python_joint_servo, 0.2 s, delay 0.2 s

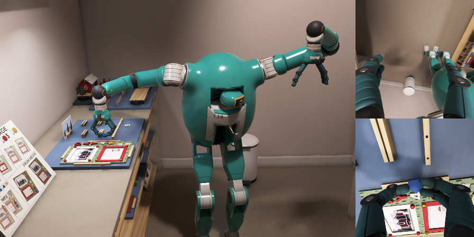R joints -49 40 63 114 -103 94 73, 19 -620 52, 0 1 -100, 25 97 1, 18, tips 0 -18 129, 12 17 131, -12 17 131. L joints -53 107 107 123 -55 109 -41, 268 348 335, 0 0 -100, 0 -100 0, 126, tips 0 75 145, 12 -74 147, -12 -74 147. Torso joints 445. Base. Camera 1666 -434 745, -93 11 -35, 13 99 -3
right.servo_j([-0.861, 0.699, 1.107, 1.998, -1.790, 1.636, 1.275])
right.gripper.move(0.018)
right.move_thumb(0.000, -0.018, 0.129)
right.move_index(0.012, 0.017, 0.131)
right.move_middle(-0.012, 0.017, 0.131)
left.servo_j([-0.931, 1.863, 1.874, 2.153, -0.958, 1.897, -0.708])
left.gripper.move(0.126)
left.move_thumb(0.000, 0.075, 0.145)
left.move_index(0.012, -0.074, 0.147)
left.move_middle(-0.012, -0.074, 0.147)
torso.move(0.445)
base.move(0.000, 0.000, 0.000)

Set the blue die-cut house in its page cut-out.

right.servo_j([-0.870, 0.745, 1.003, 2.334, -1.796, 1.627, 0.977])
right.gripper.move(0.003)
right.move_thumb(0.000, -0.013, 0.126)
right.move_index(0.012, 0.011, 0.128)
right.move_middle(-0.012, 0.011, 0.128)
left.servo_j([-0.928, 1.863, 1.879, 2.152, -0.955, 1.900, -0.706])
torso.move(0.444)
